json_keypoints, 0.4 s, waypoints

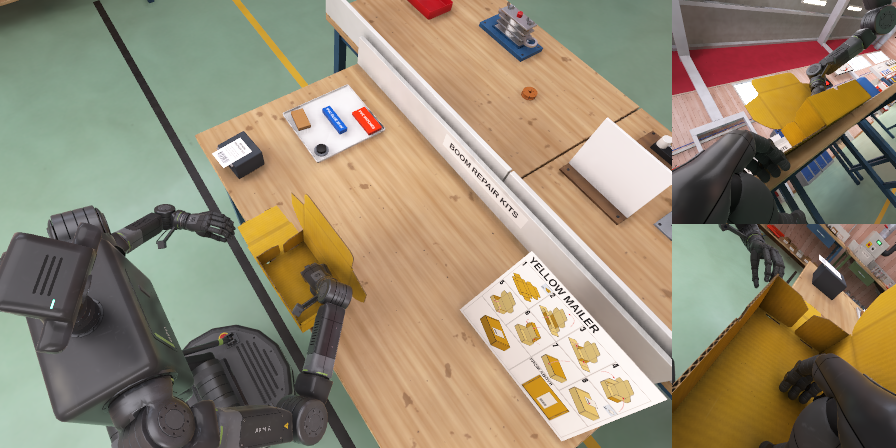R 427 3 817, 1 0 -100, 3 100 0, 57, tips 16 9 124, 21 81 124, 4 80 124, -13 82 122, -27 84 109. L 274 329 762, 58 -60 -55, -39 39 -83, 46, tips 15 -16 125, 21 -77 126, 4 -77 125, -12 -78 122, -27 -80 109. Base. Camera 243 -389 2060, 26 39 -89, 85 -53 1
{"right": {"points": [425.3, 2.5, 936.5, 425.3, -35.7, 816.5, 427.9, 41.1, 816.6], "thumb": [16.5, 8.5, 123.9], "index": [20.8, 81.1, 124.5], "middle": [4.1, 79.5, 124.4], "ring": [-12.5, 82.1, 121.8], "little": [-27.4, 83.6, 109.3]}, "left": {"points": [204.4, 400.8, 828.9, 261.2, 342.4, 734.8, 287.2, 316.3, 790.0], "thumb": [15.2, -16.1, 124.6], "index": [20.9, -77.4, 125.6], "middle": [3.9, -77.4, 125.3], "ring": [-12.3, -78.0, 121.8], "little": [-27.5, -80.2, 109.2]}, "base": [0.0, 0.0, 0.000]}

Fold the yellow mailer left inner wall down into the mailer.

{"right": {"points": [422.2, -1.1, 918.7, 421.8, -32.2, 798.8, 423.5, 29.7, 798.7], "thumb": [15.3, 15.7, 124.1], "index": [21.2, 78.7, 124.8], "middle": [4.2, 79.4, 125.0], "ring": [-12.6, 81.9, 121.8], "little": [-27.1, 84.5, 109.3]}, "left": {"points": [237.1, 368.7, 808.8, 293.2, 310.4, 714.3, 319.0, 284.0, 768.7], "thumb": [15.1, -16.8, 124.5], "middle": [3.8, -77.7, 125.3], "ring": [-12.4, -77.8, 121.7], "little": [-27.5, -80.0, 109.2]}, "base": [0.0, 0.1, 0.000]}
